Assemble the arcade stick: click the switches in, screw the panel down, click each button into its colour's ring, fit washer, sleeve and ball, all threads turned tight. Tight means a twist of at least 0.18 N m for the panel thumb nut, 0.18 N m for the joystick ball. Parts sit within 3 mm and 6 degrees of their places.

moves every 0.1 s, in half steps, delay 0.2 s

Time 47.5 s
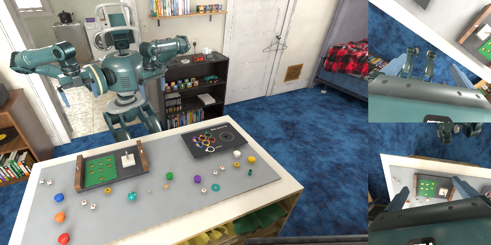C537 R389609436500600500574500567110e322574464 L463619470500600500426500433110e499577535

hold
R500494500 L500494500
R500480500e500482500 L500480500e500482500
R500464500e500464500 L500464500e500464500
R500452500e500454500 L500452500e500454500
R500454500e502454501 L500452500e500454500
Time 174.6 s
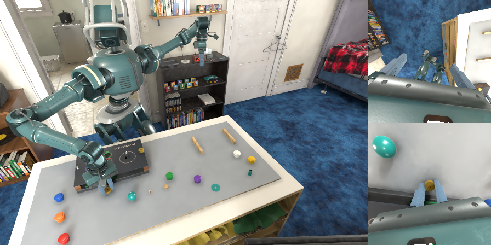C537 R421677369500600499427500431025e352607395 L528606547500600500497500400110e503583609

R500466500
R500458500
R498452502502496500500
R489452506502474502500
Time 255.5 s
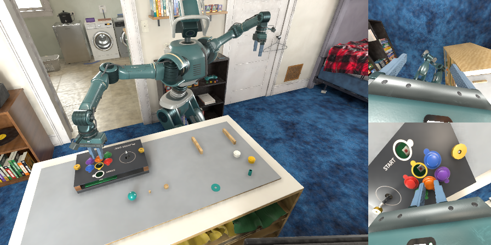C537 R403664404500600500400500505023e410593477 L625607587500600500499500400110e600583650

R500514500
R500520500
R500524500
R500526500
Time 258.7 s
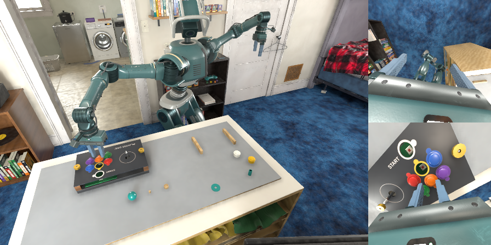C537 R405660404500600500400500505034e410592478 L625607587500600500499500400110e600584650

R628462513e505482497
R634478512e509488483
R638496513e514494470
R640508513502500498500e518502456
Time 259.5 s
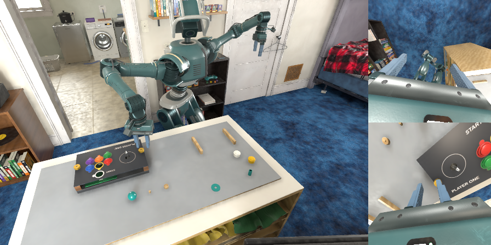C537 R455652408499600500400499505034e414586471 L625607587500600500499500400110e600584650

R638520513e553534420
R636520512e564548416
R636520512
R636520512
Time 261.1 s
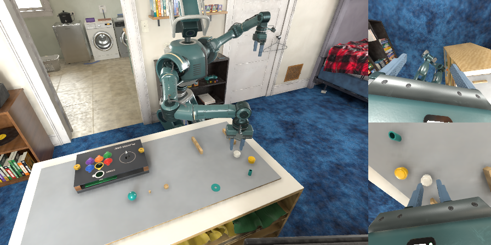C537 R563668419500600500400500505034e487618429 L625607587500600500499500400110e600583650

R500504500
R500500500
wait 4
R500506500
R500512498
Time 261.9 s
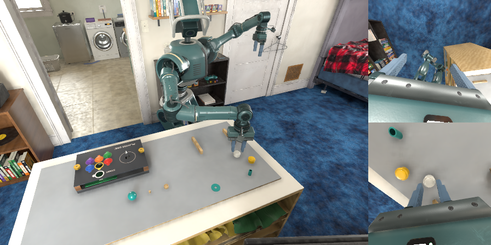C537 R564671419500600500400500505034e489619429 L625607587500600500499500400110e600583650

R500514498
R500512498
hold
hold
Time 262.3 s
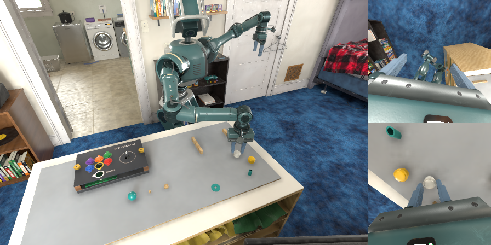C537 R564673418500600500400500505034e489620429 L625607587500600500499500400110e600583650

R500500500500500500466
hold
hold
hold
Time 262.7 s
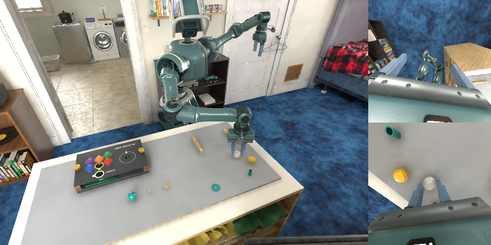C537 R564673418500600500400500505028e489620429 L625607587500600500499500400110e600583650

hold
hold
R500484500
R494470499
R465464492
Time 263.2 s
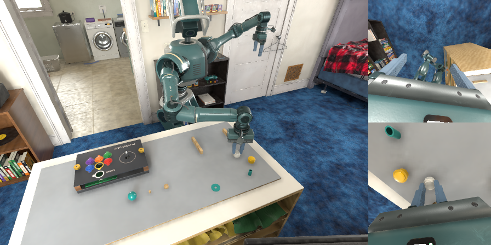C537 R564673418500600500400500505023e489620429 L625607587500600500499500400110e600583650

R430468483
R397472475
R377478472
R369482470
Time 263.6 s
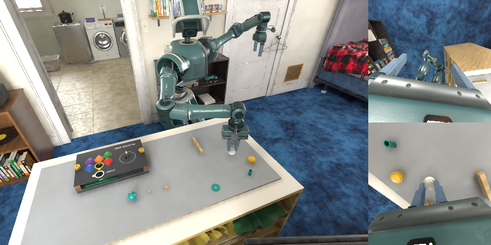C537 R557667416500600500400500505023e482617428 L625607587500600500499500400110e600583650

R369482470
R371482469
R371482469
R370484468
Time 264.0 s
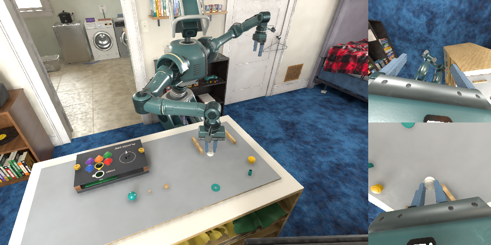C537 R527662409500600500400500505023e458609431 L625607587500600500499500400110e600583650

R370484468e413456554
R370484468
R371484469
R370484468
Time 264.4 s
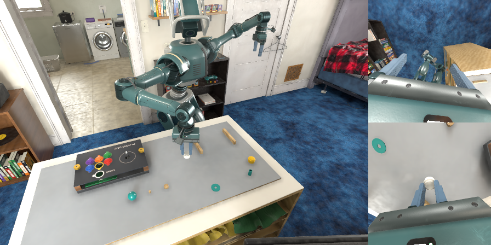C537 R500659403500600500400500505023e438598441 L625607587500600500499500400110e600584650

R370486468498500502500
R370488468
R370492468
R368496468e476494532
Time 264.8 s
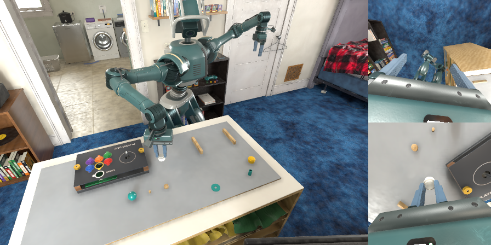C537 R472656397500600500400500505023e426591453 L625607587500600500499500400110e600584650

R368500466e481502525
R370500468e490504512
R371500469e495506505
R375502470e501512496
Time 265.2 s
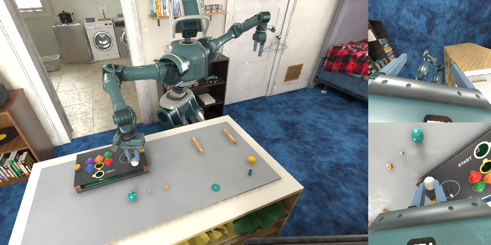C537 R444655390500600500400500505023e420589460 L625607587500600499499499400110e600584650

R385504471
R405506477
R428508483
R457514488
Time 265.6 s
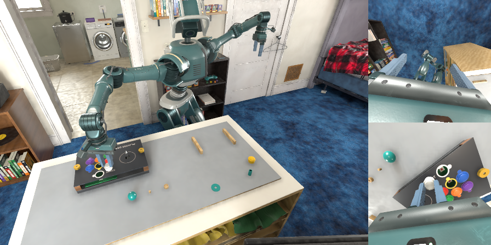C537 R419656384501600501400501505023e420591459 L625607587500600499499499400110e600584650

R481520495
R496516497
hold
hold
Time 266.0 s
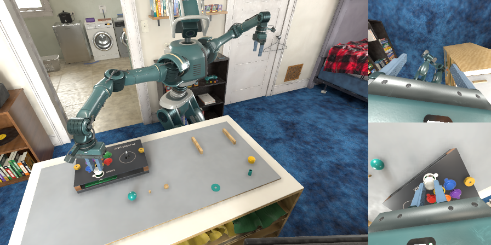C537 R411659382500600501400500505023e422594456 L625607587500600499499500400110e600584650

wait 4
R500502500
R500506500
R500512500
R500512500
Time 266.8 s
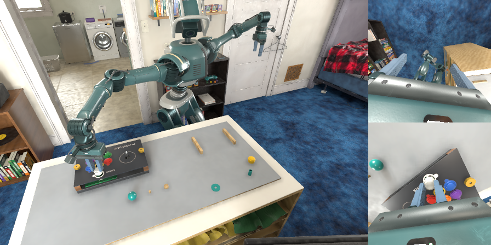C537 R411660382500600501400500505023e422594456 L625607587500600500499500400110e600584650

R500512500
R500512500
R500512500
R500510500
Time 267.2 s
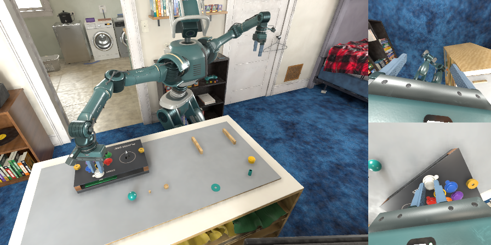C537 R411662382500600500400500505023e423594456 L625607587500600500499500400110e600584650

R500510500
R500512500
R500512500
R500512500
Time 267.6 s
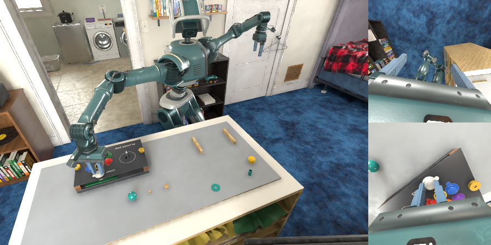C537 R411664382500600500400500505023e423595455 L625607587500600500499500400110e600584650

R500518500
R500522500
R500528500
R500532500
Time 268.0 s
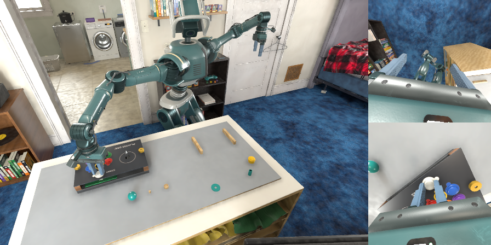C537 R411665382500600500400500505023e423595455 L625607588500600499499499400110e600584650

R500536502
R500540502
R497508495500500500500
hold
